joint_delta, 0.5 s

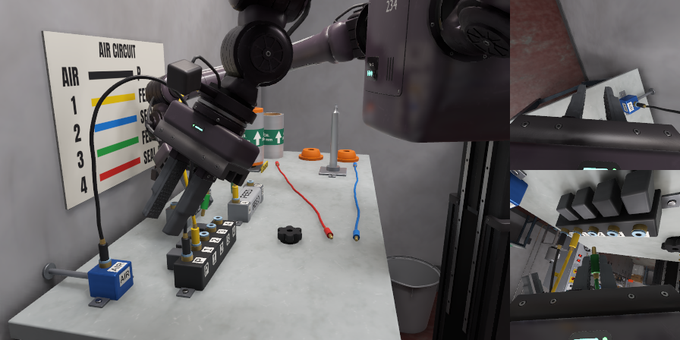R joints 73 41 -86 83 -67 42 -8, 445 -55 112, -40 73 -56, -70 -63 -33, 12. L joints 128 52 -128 132 -69 -20 -144, 468 233 191, 51 13 -85, 69 -65 32, 27. Torso joints 742. Base. Camera 396 663 356, -7 -96 -26, -100 7 -1

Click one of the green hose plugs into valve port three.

R473533544554478427712488 B500500500
